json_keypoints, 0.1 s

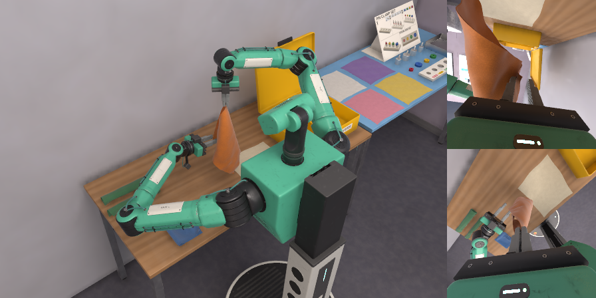R 494 -40 448, 0 -1 -100, -58 -82 1, 2. L 544 0 232, 0 -99 -16, 100 0 0, 26. Base. Camera -674 847 1519, 59 -44 -67, -61 -79 -1
{"right": {"points": [493.5, -39.0, 567.9, 500.1, -31.1, 447.9, 487.5, -48.9, 448.0]}, "left": {"points": [543.9, 118.5, 251.7, 567.4, 0.2, 232.2, 521.6, 0.0, 232.0]}, "base": [0.0, 0.0, 0.000]}

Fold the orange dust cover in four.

{"right": {"points": [493.6, -38.9, 568.0, 499.6, -31.7, 447.9, 488.0, -48.0, 448.0]}, "left": {"points": [544.0, 118.9, 249.9, 567.5, 0.7, 230.3, 521.8, 0.5, 230.2]}}
